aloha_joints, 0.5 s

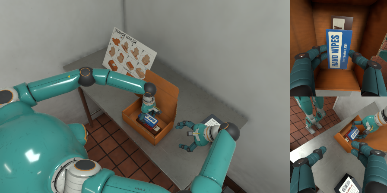R joints 68 89 -50 79 138 -91 -42, 452 -365 201, -9 67 -74, 65 60 47, 64, tips 0 -41 145, 12 40 146, -12 40 147. L joints 111 6 -92 47 106 -78 59, 514 -129 62, 1 1 -100, -100 5 -1, 49, tips 0 32 145, 12 -34 146, -12 -34 147. Torso joints 464. Base. Camera -9 -522 972, 52 42 -74, 64 -77 2
[1.933, 0.098, -1.611, 0.812, 1.848, -1.359, 1.022, 0.39, 0.000, 0.032, 0.145, 0.012, -0.034, 0.146, -0.012, -0.034, 0.147, 1.181, 1.552, -0.871, 1.380, 2.401, -1.593, -0.730, 0.50, 0.000, -0.041, 0.145, 0.012, 0.040, 0.146, -0.012, 0.040, 0.147, 0.464, 0.000, 0.000, 0.000]

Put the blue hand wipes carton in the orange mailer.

[1.917, 0.090, -1.615, 0.805, 1.838, -1.348, 1.021, 0.27, 0.000, 0.008, 0.137, 0.012, -0.013, 0.141, -0.012, -0.012, 0.142, 1.181, 1.552, -0.871, 1.380, 2.401, -1.593, -0.729, 0.51, 0.000, -0.040, 0.146, 0.012, 0.040, 0.146, -0.012, 0.040, 0.147, 0.464, 0.000, 0.000, 0.000]
